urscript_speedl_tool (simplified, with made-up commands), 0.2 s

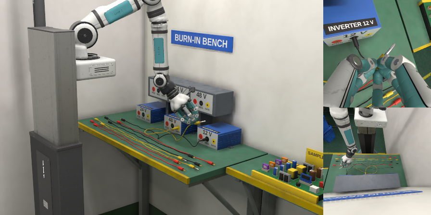R 162 599 2047, 63 77 -14, -43 19 -88, 7, tips 0 -11 145, 11 -4 146, 6 8 145, -7 11 146, -11 -5 146. Base. Camera 752, 0 25 97, 100 -1 0

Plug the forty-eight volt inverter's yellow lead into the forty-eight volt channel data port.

speedl(in_tool([0.018, -0.040, -0.064, 0.44, -0.15, -0.51]), a=5)
rq_move(255)
set_thumb([0.000, 0.000, 0.000])
set_index([0.000, 0.000, 0.000])
set_middle([0.000, 0.000, 0.000])
set_ring([0.000, 0.000, 0.000])
set_little([0.000, 0.000, 0.000])
set_base([0.000, 0.000, 0.00])
